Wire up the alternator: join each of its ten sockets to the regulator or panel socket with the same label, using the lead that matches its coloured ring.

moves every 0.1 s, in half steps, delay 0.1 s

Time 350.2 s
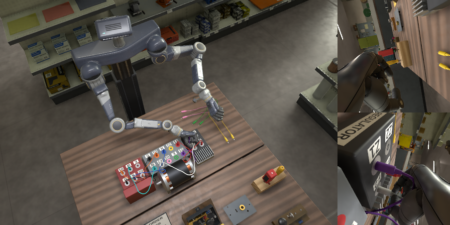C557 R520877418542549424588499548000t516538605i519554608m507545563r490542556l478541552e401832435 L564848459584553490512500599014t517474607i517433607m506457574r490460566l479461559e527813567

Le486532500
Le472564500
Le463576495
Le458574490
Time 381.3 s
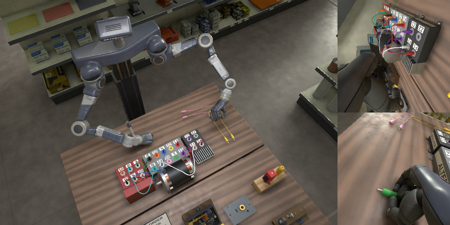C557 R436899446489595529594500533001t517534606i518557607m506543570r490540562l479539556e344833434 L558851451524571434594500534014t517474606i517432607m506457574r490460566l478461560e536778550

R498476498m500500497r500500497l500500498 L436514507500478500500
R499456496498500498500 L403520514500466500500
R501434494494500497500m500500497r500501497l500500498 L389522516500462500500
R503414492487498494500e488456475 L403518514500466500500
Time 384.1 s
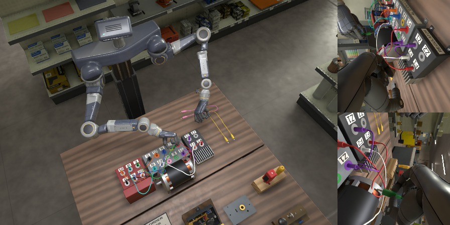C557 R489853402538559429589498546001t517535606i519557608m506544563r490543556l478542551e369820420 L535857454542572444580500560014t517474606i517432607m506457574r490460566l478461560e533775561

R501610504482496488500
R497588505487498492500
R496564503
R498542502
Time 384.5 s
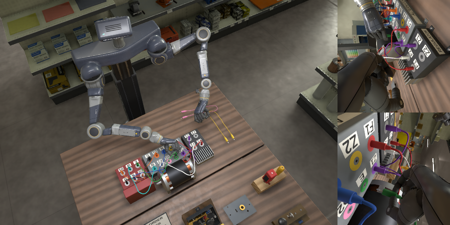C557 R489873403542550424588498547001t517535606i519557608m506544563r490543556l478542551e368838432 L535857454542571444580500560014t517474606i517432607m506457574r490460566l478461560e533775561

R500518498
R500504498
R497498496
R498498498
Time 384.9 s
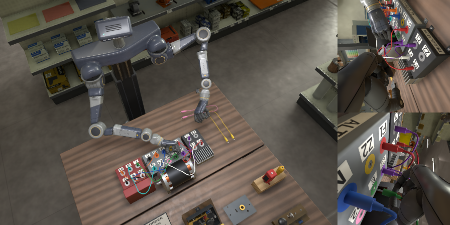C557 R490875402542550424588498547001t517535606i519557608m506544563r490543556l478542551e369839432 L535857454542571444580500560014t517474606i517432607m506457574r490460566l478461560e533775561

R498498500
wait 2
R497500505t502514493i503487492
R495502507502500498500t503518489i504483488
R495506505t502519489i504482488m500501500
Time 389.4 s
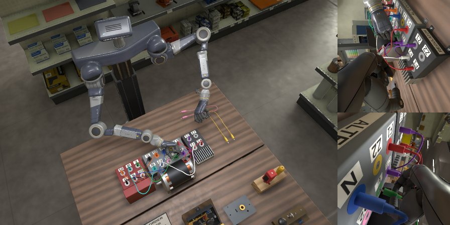C557 R490878402543550425588498548001t516535606i519557608m506545563r490543556l478542551e369840433 L535857454542571444580500560014t517474606i517432607m506457574r490460566l478461560e533775561

R493506505t505519488
R492510503
R492516503
hold
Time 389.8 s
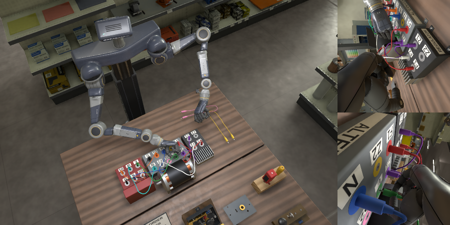C557 R489879403542550425588499548001t517535606i519557608m506545563r490543556l478542551e369840434 L535857454542571444580500560014t517474606i517432607m506457574r490460566l478461560e533775561

hold
hold
hold
Rt504519490
R496506501t502509496i502490495
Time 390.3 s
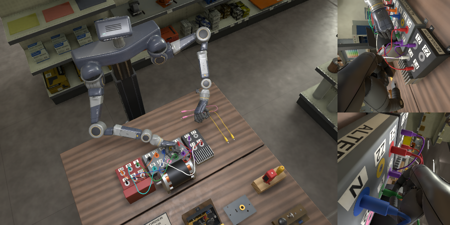C557 R489879403542550424588499548001t517535606i519557608m506545563r490543556l478542551e369841434 L535857454542571444580500560014t517474606i517432607m506457574r490460566l478461560e533775561

R498506500t500499500i500499500
R498502500t500498500i500501500
R498498500t500497501i499503500
R498482498t500496500i499504500
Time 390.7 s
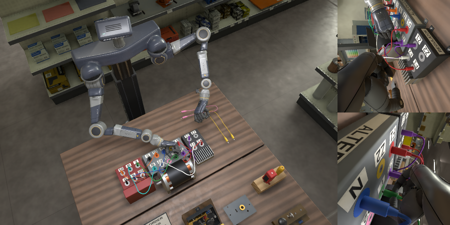C557 R489880403542551425588499548004t516533606i519559609m506545563r490543556l478542551e369840433 L535857454542571444580500560014t517474606i517432607m506457574r490460566l478461560e533775561

R496468499498500502500t501494501i499507499m500499503r500499502l500499502
R496474501t501497500i500505499m500498507r500499504l500499503
Rt501500500i500502499m500498507r500497505l501498505
Rm500499507r500499506l501499503
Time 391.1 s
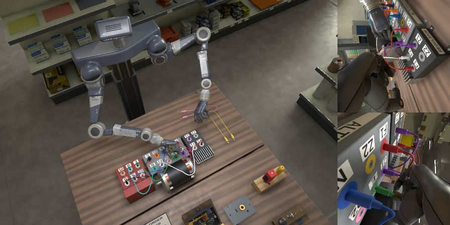C557 R489875403541551424588500548011t517529607i518565608m506543569r490541560l478541554e369837431 L535857454542571444580500560014t517474606i517432607m506457574r490460566l478461560e533775561

R496498501r500500504l501498504
Rt500504500i500496500m500501504r500500505l501499504
R498498498t500505500i500495500
R499500496t500504500l500500502
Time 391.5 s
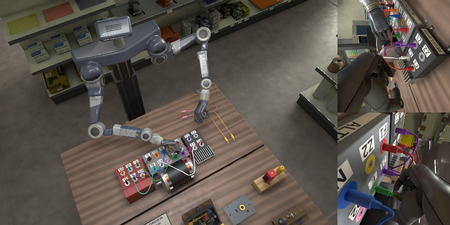C557 R489875402541551424588500548005t517532607i518562608m506544574r490540566l479539559e369837431 L535857454542571444580500560014t517474606i517432607m506457574r490460566l478461560e533775561

Ri501495500
Rt500501500i501495500
Rt500502500i501495500
Rt500502500i500495500
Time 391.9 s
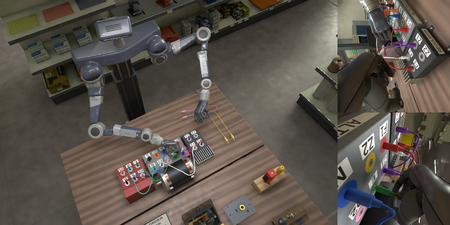C557 R489875402541550424588500548000t518535607i519556608m506544575r490540566l478539560e369837431 L535857454542571444580500560014t517474606i517432607m506457574r490460566l478461560e533775561

R496500501t500503500i500495500
Rt500501500i500501500
Rt501507496i502493496m500500498r500500499l500500499
R498502500t502515491i503485490m500500497r500500497l501500497
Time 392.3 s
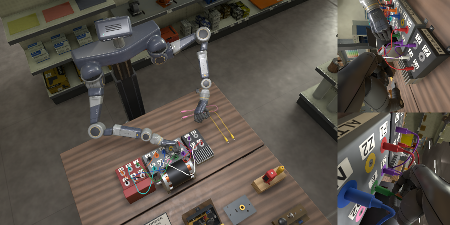C557 R489875402541550424588500548000t517537607i519555608m506544574r490540566l478539560e369837431 L535857454542571444580500560014t517474606i517432607m506457574r490460566l478461560e533775561

R498504500t503520486i504480485
R496506501t503519487m500500497r500500497l501501497
R494510501t503519488i504481486m500500497r500500497l501501497
R492514501m500500497r500500497
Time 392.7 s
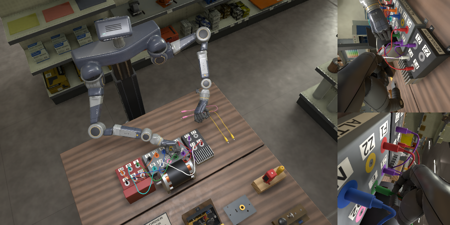C557 R489875402542550424588500548000t517538605i519553607m506544570r490540562l479540556e369837431 L535857454542571444580500560014t517474606i517432607m506457574r490460566l478461560e533775561

R492518501m500500497r500500497l500500498
R492522499i504481487m500500497r500500497l500500498
R494526499
R492530497m500500497r500501498l500501498
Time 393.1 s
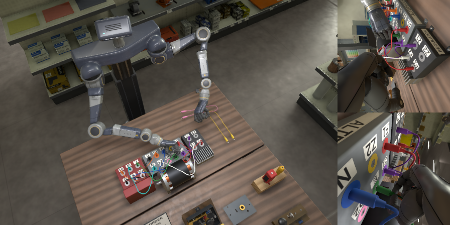C557 R489876402543550424587499549000t516539605i519553608m507544567r490540559l479540553e368838432 L535857455542571444580500560014t517474606i517432607m506457574r490460566l478461560e533775561

R492532497 L498500498
R489532495i505480486m500500497r500501498
hold
Ri505480485m500501498r500501499l500501499
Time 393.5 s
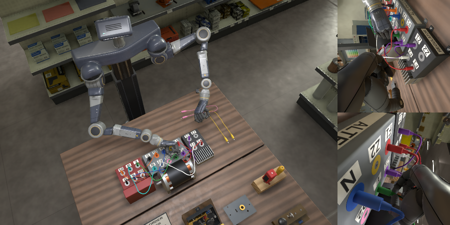C557 R489877402543549424587499549000t515539605i519554608m507544563r490541557l479541552e368839432 L535857455542571444580500560014t517474606i517432607m506457574r490460566l478461560e533775560

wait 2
Rr499502499
L495496495498498498500
L492492489494496501500
L487488482490496501500e502514502
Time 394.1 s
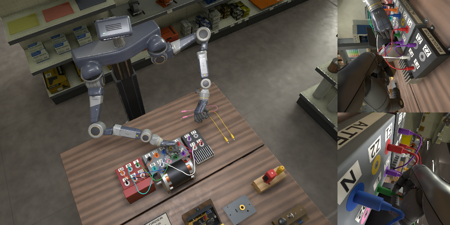C557 R489877402543550425587499549000t515539604i519554608m507545562r490543556l478542551e368839432 L534856453543570443579502561014t517474606i517432607m506457574r490460566l478461560e533777561

L485486476488494502500e503520504
L482484472488490504500e503528504
L480480471486488504500e501536508
L478478473486486504500e501538506
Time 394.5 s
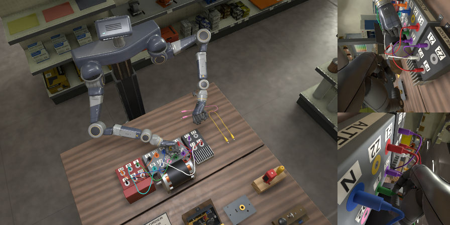C557 R489877402543550425587499549000t515539604i519554608m507545562r490543556l478542551e368839432 L531853448545566440575509566014t517474606i517432607m506457574r490460566l478461560e534782561

L476480475487484506500
L482476474489480508500e497560510
L502466469491472509500e495572507
L526458472491462509500e489586506
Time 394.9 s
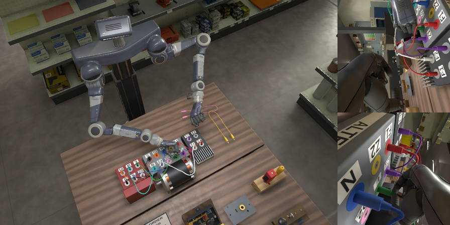C557 R489877402543550425587499549000t515539604i519554608m507545562r490543556l478542551e368839432 L529847442551564442562519576014t517474606i517432607m506457574r490460566l478461560e533795563

L546456483494456513500e482594504
L553460501496456517500e475596506
L551470519501456522500e468596500
L549482534504458526500e459600498
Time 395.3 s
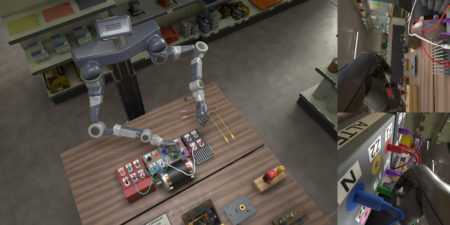C557 R489877402543550425587499549000t515539604i519554608m507545562r490543556l478542551e368839432 L540839443558570459531527591014t517474606i517432607m506457574r490460566l478461560e528815564

L543494546508460529500e452602491
L535508560510464531500e445598485
L524520569511470535500e437592485
L513530575511474539500e433584481
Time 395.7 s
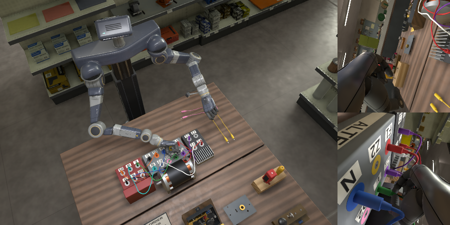C557 R489877402543550425587499549000t515539604i519554608m507545562r490543556l478542551e368839432 L548841456548585478500525597014t517474606i517432607m506457574r490460566l478461560e516836562

L499538579512478541500e430574477
L485546579512484541500e430566475
L472548577512488541500e432558473
L462548572510492541500e433548471
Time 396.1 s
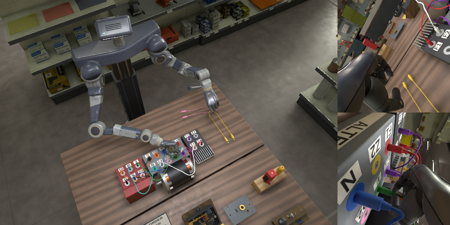C557 R489877402543550425587499549000t515539604i519554608m507545562r490543556l478542551e368839432 L545851474521597490481514597014t517474606i517432607m506457574r490460566l478461560e500851556

L455544567508496539500e436540473
L450540562505498538500e440532474
L449536554505500534500e446526477
L450530545504502530500e455520478
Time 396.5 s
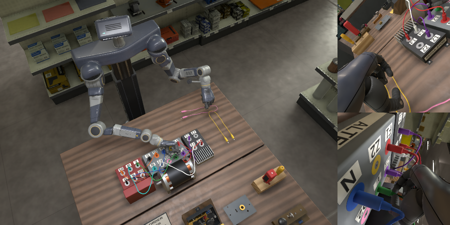C557 R489877402543550425587499549000t515539604i519554608m507545562r490543556l478542551e368839432 L534860488493600493476505597014t517474606i517432607m506457574r490460566l478461560e485859551

L455524537502502526500e461514481
L459518528501502522500e468510486
L467514523500502516500e476508489
L476508515501502510500e485506492
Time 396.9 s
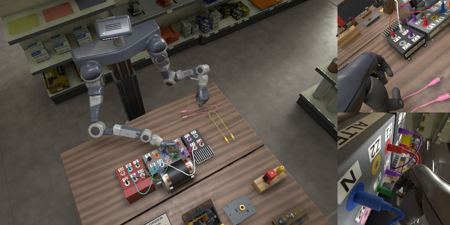C557 R489877402543550425587499549000t515539604i519554608m507545562r490543556l478542551e369839432 L525865495477597493477501597014t517474606i517432607m506457574r490460566l478461560e477862547

L487504506501502506500
hold
L498500500
hold
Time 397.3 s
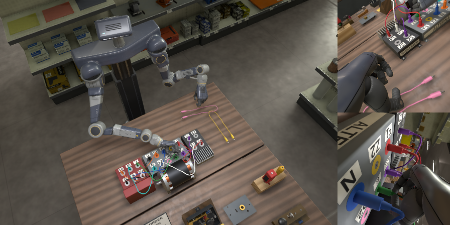C557 R489877402543550425587499549000t515539604i519554608m507545562r490543556l478542551e369839432 L523866497474596494478500598014t517474606i517432607m506457574r490460566l478461560e477862547

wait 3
L497500496
L497500494
hold
hold
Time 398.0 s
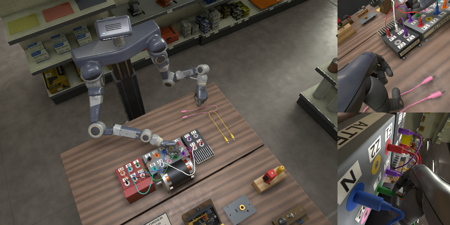C557 R489877402543550425587499549000t515539604i519554608m507545562r490543556l478542551e369839432 L523866496474596494478500598014t517474606i517432607m506457574r490460566l478461560e477862547

R489526495 L496500499
R492510499 L490514501t500498500i500502500
R496494501 L482534504t500494498i501506498m501500498r500500498l500499498
R498490500t504511494i503487491m500499503r500499502l500499501 L473556508499498506500t500498499i500502499m501500500r500500499l501500500
R496490501t502499500i500502497m500498507r500499503l501499503 L467570513497500510500t501494498i501506498m500500498r500500498l501500498
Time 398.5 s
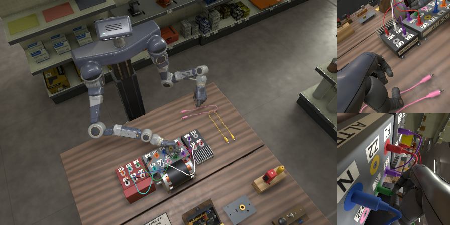C557 R489877402541551425588500548000t516539605i519553608m507545562r490543556l478542551e369838431 L521871497473596494478500598009t517471605i518436607m506457573r490460565l478461559e469864544

Rt501490500i499513500m500500507r500498508l501497506 L466576517496500517500t500502501i500498501m500500501r500500501l500500501
R496490503t500487502i498514500m500500505r500499505l501498507 L468576517495500521500l500500501
R498490502t499488502i498512501 L474564514497502521500
R498488502t499495501i499504500m500499505r500500502 L481546509498502514500r500500501
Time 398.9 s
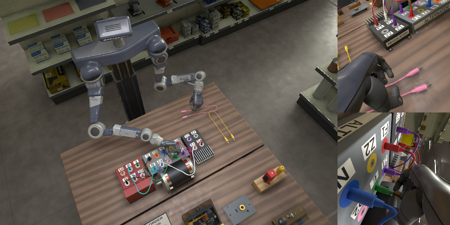C557 R489875402541550424588500548012t517529606i517566608m507544570r490541563l479539558e369837431 L514887499460591491478500598010t517471606i518435607m506457574r490460565l479461559e459864539

R495476509t500499500r500500502l500500501 L491524505
R488460518i500499500r500500502l500500501 L496506503498500502500
R480436527504502501500r500500502
R468416531511506505500
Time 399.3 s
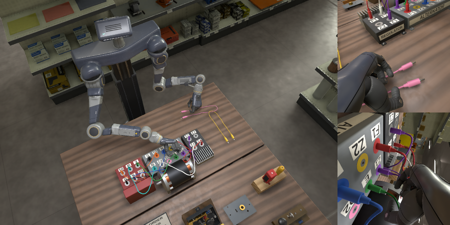C557 R487869405541551424588500548015t517526607i517568608m507543574r490541565l478539559e366834428 L512892500455589490479500598011t517472606i518434607m507457574r490460566l479461560e459864539

R449406525518512510500r500499501
R427408512520516511500e461436465
R407422497519520509500e443446480
R394440480517524506500e429464496
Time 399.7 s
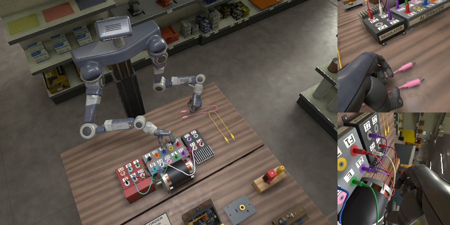C557 R475849409531562428592500540015t517526606i517568608m507543574r490540566l478539560e357822422 L512892500455589490479500598011t517472606i518434607m507457574r490460566l479461560e459864539

R388456467513528504500e422476509
R388466463511530505500e422482517
R396470464508530503500e430488522
R406474467506530501500e443494524
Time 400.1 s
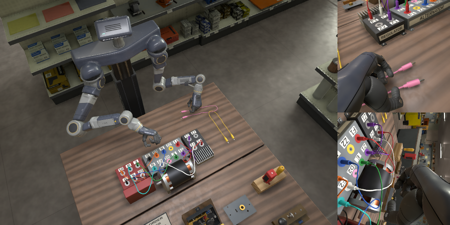C557 R447840401513570430598500518015t517526606i517568608m507543574r490540566l478539560e340818426 L512891500455589490479500598011t517472606i518434607m507457574r490460566l479461560e459864539

R428478474502526502500e458496520
R449484483500520500500e472496514
R473492492500510500500e487498508
R492498497e496498501
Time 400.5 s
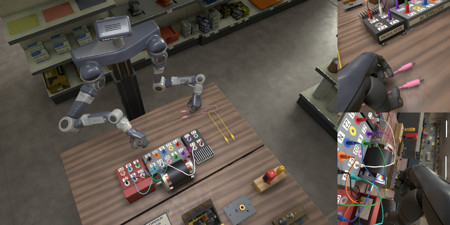C557 R436837397503571430600499504015t517526606i517568608m507543574r490540566l478539560e333818430 L512892500455589490479500598011t517472606i518434607m507457574r490460566l479461560e459864539

Re502498498
hold
hold
hold
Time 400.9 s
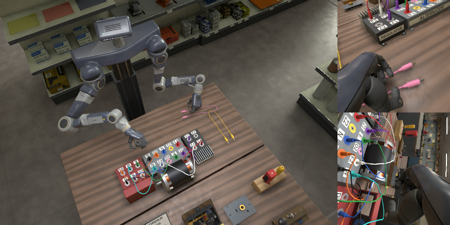C557 R435837397503571430600500504015t517526606i517568608m507543574r490540566l478539560e333817429 L512891500455589490479500598011t517472606i518434607m507457574r490460566l479461560e459864539

L501500504
L501500506
hold
hold
L465504495500504500500t500499500i500501500
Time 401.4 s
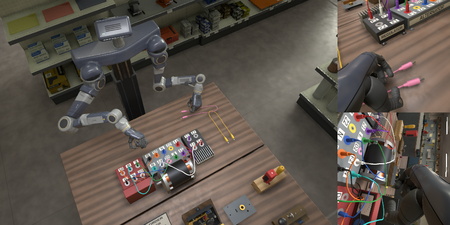C557 R435837397503571430600500504015t517526606i517568608m507543574r490540566l478539560e333818429 L512892501455589490479500598011t517472606i518434607m507457574r490460566l479461560e459864539

L436510491500506500500t500498500i500502500r500500499
L451520493t500500501i499500500r499500500
L482528499t500496499i500503499m500500499r500500499l500500499
L498532502t500500501i500500501m500499500r500500501l501500500
